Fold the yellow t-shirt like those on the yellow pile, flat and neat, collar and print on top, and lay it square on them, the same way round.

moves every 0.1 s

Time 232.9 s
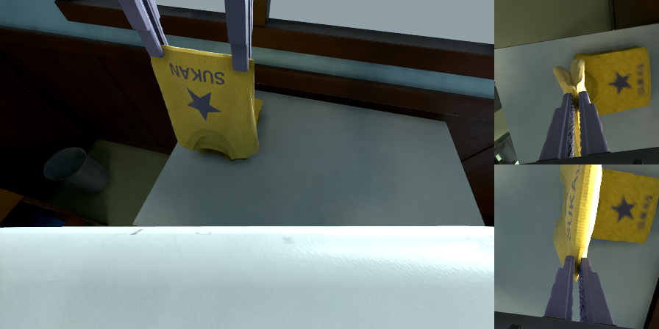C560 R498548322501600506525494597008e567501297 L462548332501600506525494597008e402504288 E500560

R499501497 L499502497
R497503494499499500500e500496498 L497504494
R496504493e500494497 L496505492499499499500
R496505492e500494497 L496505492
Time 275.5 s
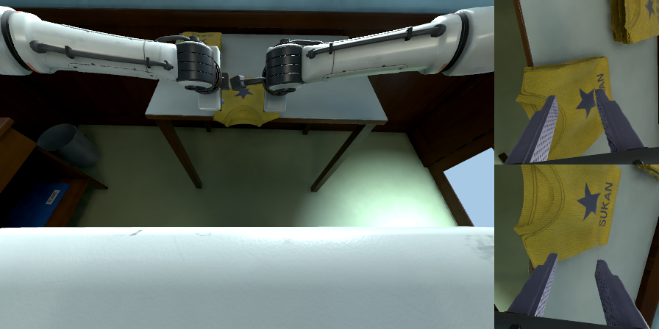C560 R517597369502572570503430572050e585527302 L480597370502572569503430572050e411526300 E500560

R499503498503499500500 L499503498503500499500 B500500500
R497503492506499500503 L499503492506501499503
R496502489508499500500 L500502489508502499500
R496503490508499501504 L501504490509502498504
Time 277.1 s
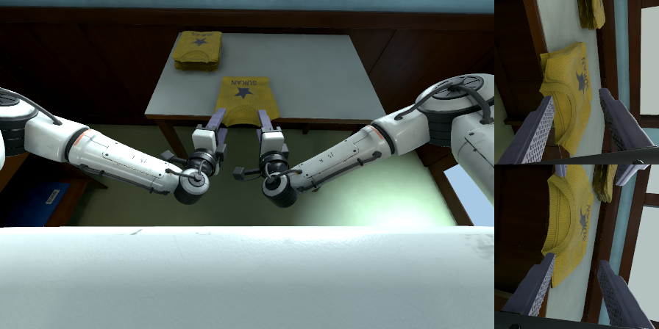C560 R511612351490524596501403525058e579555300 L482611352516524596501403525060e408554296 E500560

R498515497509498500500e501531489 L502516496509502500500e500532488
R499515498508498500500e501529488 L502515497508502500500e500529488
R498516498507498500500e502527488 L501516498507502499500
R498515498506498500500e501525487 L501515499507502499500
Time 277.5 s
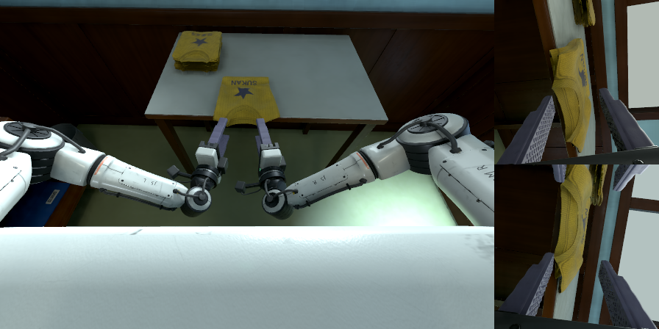C560 R510619349487512598501401512060e580568295 L482619350519512597500401512060e409567291 E500560

R499514498506499500500e501522487 L501513499506501500500e504518492
R500513499505499500500e498518490 L501513499505501500500e501520489
R499512500504499500500e497514492 L500512499504501500500e502516491
R499510500503499500500e498512493 L500510500503501500500
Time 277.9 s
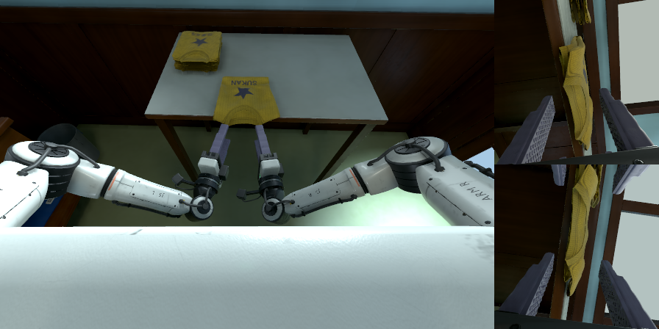C560 R510625349486504599500400504060e579577290 L483624350521504598500400504060e410575288 E500560

R500506500502499500500 L501506500502500500500
hold
R500500500
hold
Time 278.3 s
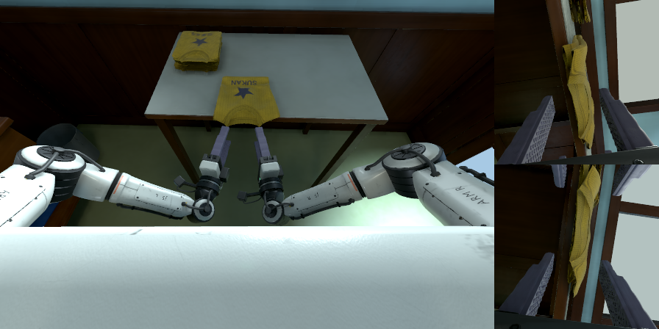C560 R510626349485502599500400502060e579578289 L483626350521502598500400502060e411576287 E500560

hold
hold
R500499500 L499500500
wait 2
R501500500
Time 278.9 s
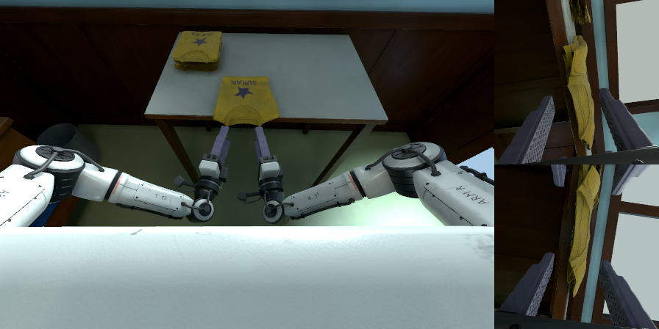C560 R510626349485502599500400502060e579578289 L483626350521502598500400502060e411576287 E500560

hold
hold
R500499504 L501499504
R500499508501500500500 L503498508
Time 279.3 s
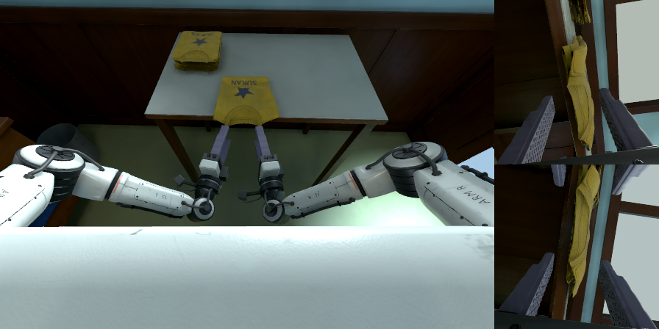C560 R510625350485502599500400502060e579578290 L483625351521502598500400502060e411576287 E500560

R500500512 L504498512
R500500515501500500500 L504499515501500500500
R501499517 L504500517
R500500518 L504501518
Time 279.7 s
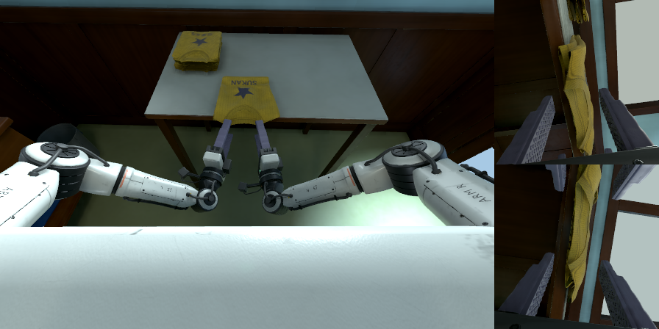C560 R510625357485500599500400501060e578577290 L485625358521501598500400501060e414576288 E500560

R500500518500500500500 L503500518e508496506
R501500518501500500500 L503500518501500500500
R501500517 L503500517
R501500516e495496504 L501500516
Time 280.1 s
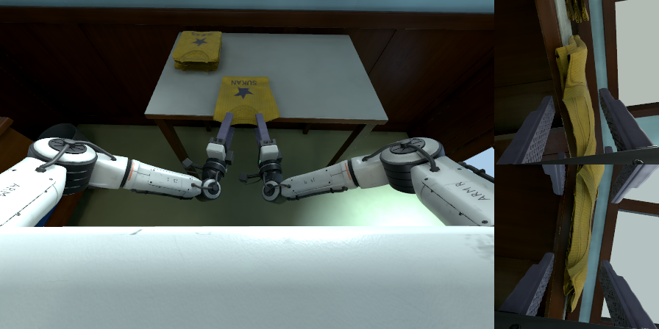C560 R510625365485499599500400499060e577577291 L486625366521500598500400500060e417575290 E500560

R500500514 L500499514
R500500511500500499500 L500500511501500500500
R500500506
L500500501
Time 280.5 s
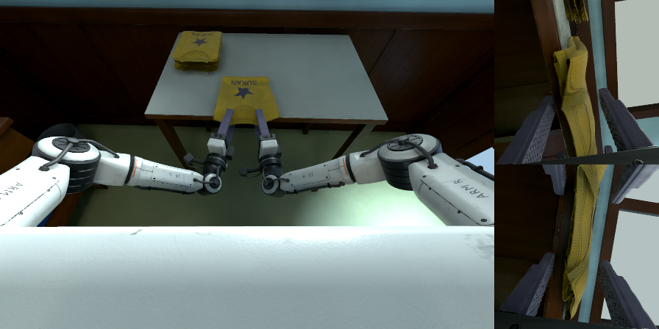C560 R511625369485499599500400499060e575575292 L486625369521499598500400499060e419575291 E500560

hold
R500500500500500500490 L500500500500500500490
hold
hold
hold
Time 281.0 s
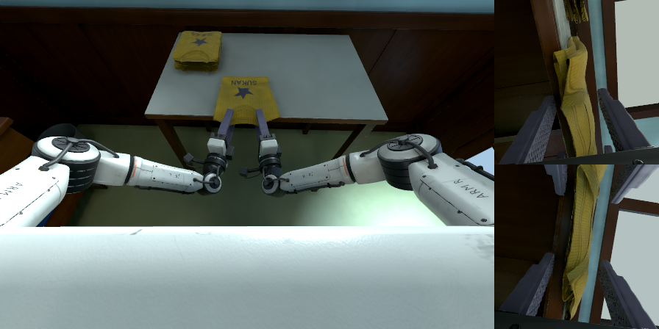C560 R511625369485499599500400499053e575575292 L486625370521499598500400499050e419575291 E500560

hold
hold
R500500500500500500490 L499500500500500500490
hold
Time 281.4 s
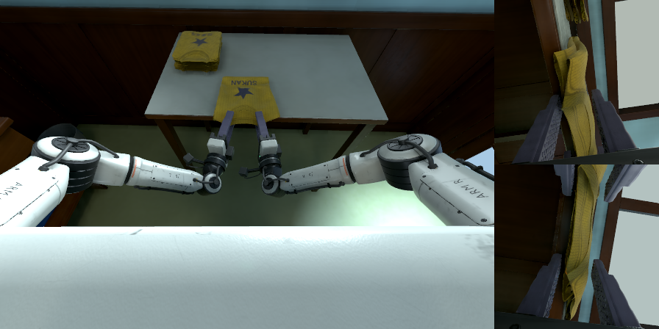C560 R511625369485499599500400499040e575575292 L486625370521499598500400499040e418575291 E500560

hold
R500500500500500500490 L500500500500500500490
hold
R500500500500500500492 L500500501500500500492
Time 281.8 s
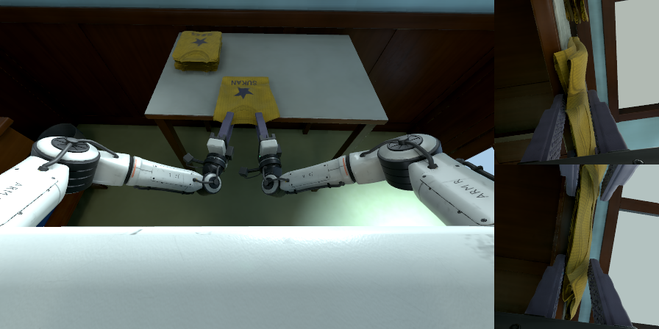C560 R511625369485499599500400499023e575575292 L486625370521499598500400499022e418575291 E500560

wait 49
R500500500500500500493 L500500500500500500493
hold
R500500500500500500493
L500500500500500500504
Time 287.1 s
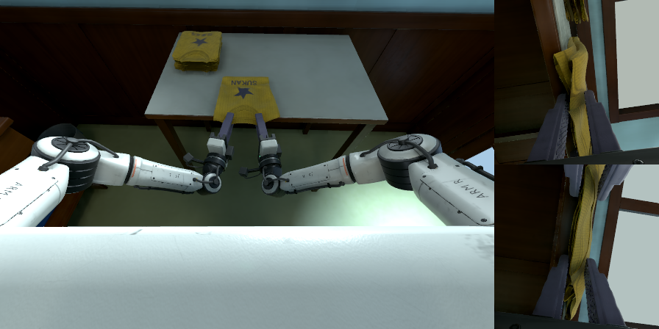C560 R511625369485499599500400499015e575575292 L486625370521499598500400499016e418575291 E500560

hold
R500500500500500500497
hold
L500500500500500500497
L500500500500500500509
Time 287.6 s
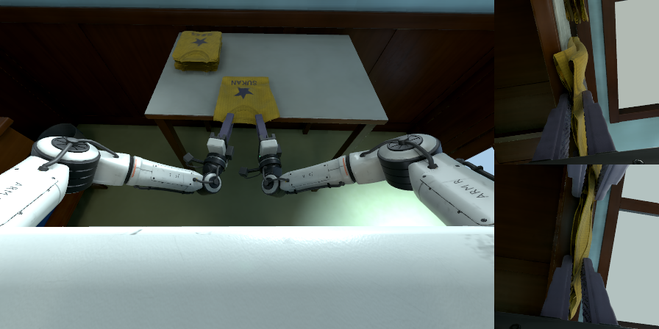C560 R511625369485499599500400499012e575575292 L486625370521499598500400499016e418575291 E500560

hold
hold
R500500500500500500503
R500500500500500500497 L500500500500500500494
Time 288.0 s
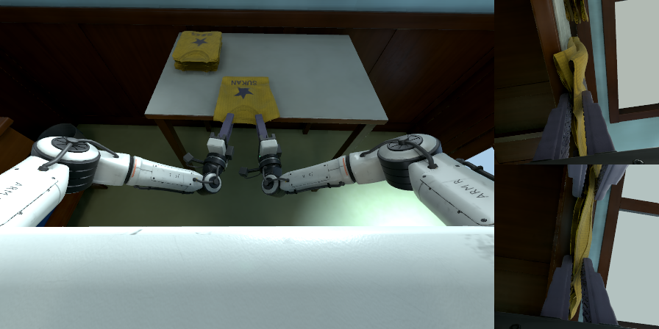C560 R511625369485499599500400499014e575575292 L486625370521499598500400499015e418575291 E500560

hold
L500500500500500500494
L500500500500500500497
R500500500500500500497
